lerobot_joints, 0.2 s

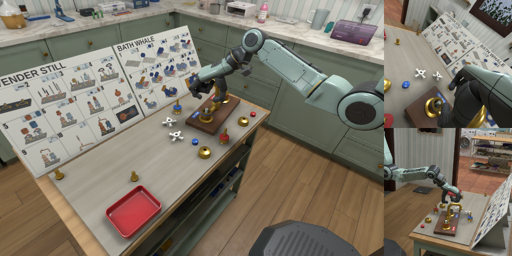R joints 6 16 91 23 -74 -36, 667 35 120, 3 2 -100, 86 50 4, 24, tips 22 26 129, 23 85 130, 8 52 89, -13 48 79. Torso joints 691. Base. Camera 264 590 561, 49 -58 -65, -74 -67 4
{"j1.pos": 5.6, "j2.pos": 15.8, "j3.pos": 90.6, "j4.pos": 22.5, "j5.pos": -74.2, "j6.pos": -35.6, "grip.pos": 20, "thumb_x.pos": 22.0, "thumb_y.pos": 25.7, "thumb_z.pos": 129.2, "index_x.pos": 22.5, "index_y.pos": 84.6, "index_z.pos": 129.8, "middle_x.pos": 7.6, "middle_y.pos": 52.3, "middle_z.pos": 88.7, "ring_x.pos": -13.2, "ring_y.pos": 48.3, "ring_z.pos": 78.8, "t1.pos": 691.3, "forward.pos": 0.0, "left.pos": 0.0, "turn_left.pos": 0.0}

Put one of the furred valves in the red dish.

{"j1.pos": 5.6, "j2.pos": 15.6, "j3.pos": 88.5, "j4.pos": 22.8, "j5.pos": -72.1, "j6.pos": -36.5, "grip.pos": 16, "thumb_x.pos": 22.0, "thumb_y.pos": 30.7, "thumb_z.pos": 129.2, "index_x.pos": 22.5, "index_y.pos": 81.6, "index_z.pos": 130.8, "middle_x.pos": 7.6, "middle_y.pos": 52.3, "middle_z.pos": 89.7, "ring_x.pos": -13.2, "ring_y.pos": 48.0, "ring_z.pos": 80.3, "t1.pos": 691.3, "forward.pos": 0.2, "left.pos": 0.0, "turn_left.pos": 0.0}
